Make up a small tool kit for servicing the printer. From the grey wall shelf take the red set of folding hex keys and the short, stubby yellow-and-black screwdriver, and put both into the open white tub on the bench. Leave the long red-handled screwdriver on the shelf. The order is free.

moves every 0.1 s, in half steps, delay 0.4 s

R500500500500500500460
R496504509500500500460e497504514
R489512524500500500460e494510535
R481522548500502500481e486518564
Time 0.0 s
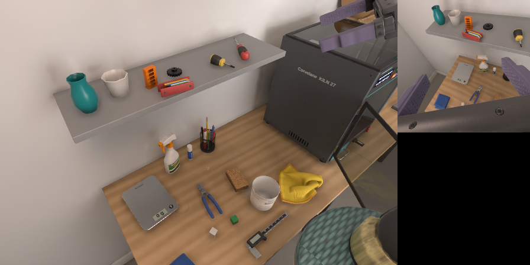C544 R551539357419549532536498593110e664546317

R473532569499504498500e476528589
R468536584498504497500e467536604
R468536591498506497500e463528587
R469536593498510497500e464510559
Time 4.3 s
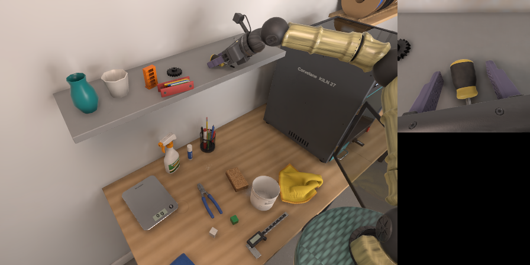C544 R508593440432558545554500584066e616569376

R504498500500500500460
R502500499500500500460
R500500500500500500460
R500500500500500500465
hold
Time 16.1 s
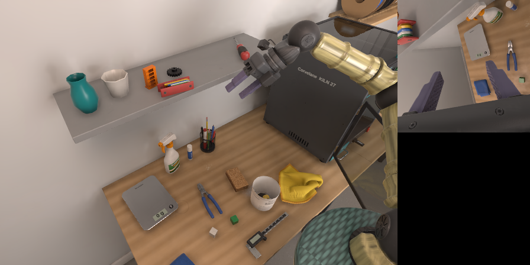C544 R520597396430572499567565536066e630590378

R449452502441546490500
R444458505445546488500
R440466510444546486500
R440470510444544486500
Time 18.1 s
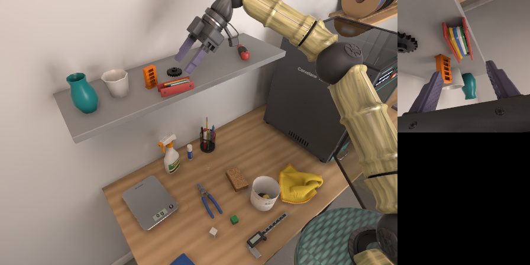C544 R482577401437572471542500409066e578565377

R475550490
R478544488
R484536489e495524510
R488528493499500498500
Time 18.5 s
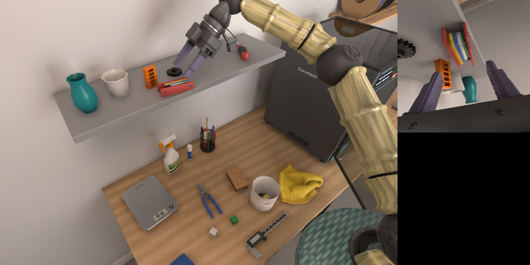C544 R480582400437572471542500409066e579567377

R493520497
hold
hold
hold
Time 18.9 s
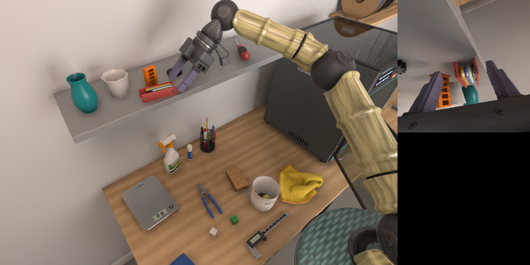C544 R476591398437572471542500409066e578572379

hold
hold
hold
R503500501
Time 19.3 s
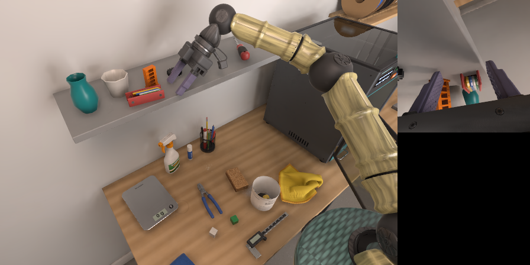C544 R475593398437572470542500409066e578573380

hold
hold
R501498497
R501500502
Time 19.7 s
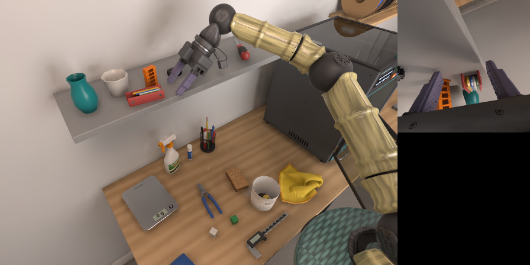C544 R475593398437572470542500409066e578573380

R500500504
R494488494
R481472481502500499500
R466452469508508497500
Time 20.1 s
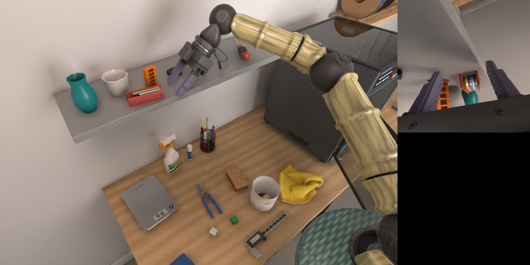C544 R475593397437572470542500409066e578573380

R454436461512520497500
R452432457514526496500
R452438462512526497484
R456462476509516499500
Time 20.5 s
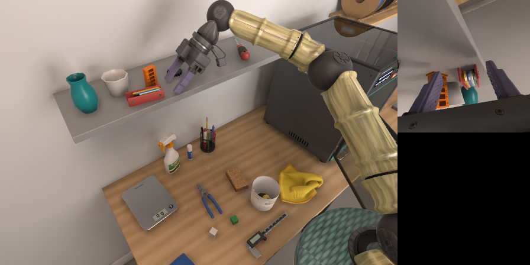C544 R472589396438573472541500409066e576571379

R466488491504508500500
R480498498
Re492508503
hold
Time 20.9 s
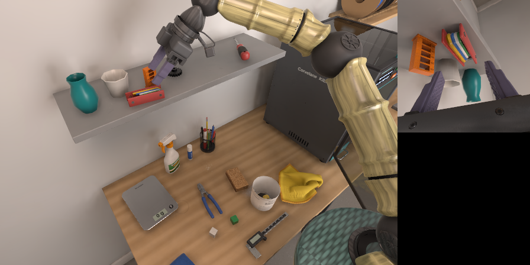C544 R462576387436576490525508404052e570557370

hold
R502500499
hold
hold
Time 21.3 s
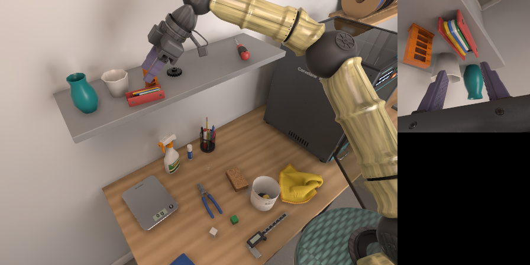C544 R458576387436576492523509403050e566555368

hold
hold
hold
hold
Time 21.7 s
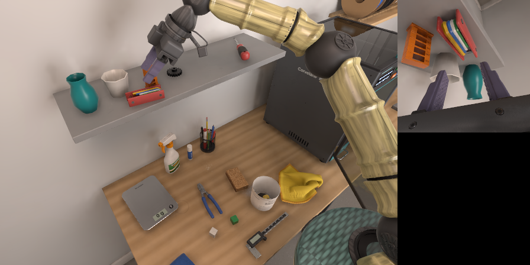C544 R458576387436576492523509403050e566556369

R505498497
R505500504
hold
hold
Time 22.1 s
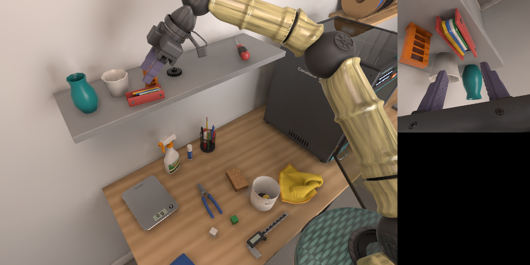C544 R458576386436576491524509403050e566556368

hold
R492514495
R486530492500498500500
R480544491
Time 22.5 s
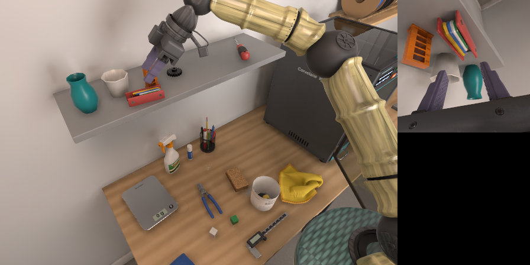C544 R458576387436576492523509403050e566555368

R475550490500498500500
R474550493
R478544495
R485532495
